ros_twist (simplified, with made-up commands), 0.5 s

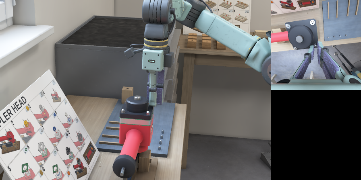R 658 134 201, 0 0 -100, -38 -92 0, 9. Base. Camera 843 1219 628, -11 -93 -34, -99 11 3

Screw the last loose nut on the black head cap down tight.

twist: {linear: {x: -0.002, y: -0.005, z: 0.000}, angular: {x: 0.00, y: 0.01, z: 0.53}}
gripper: {position: 0.014}
cmd_vel: {linear: {x: 0.000, y: 0.000}, angular: {z: 0.000}}
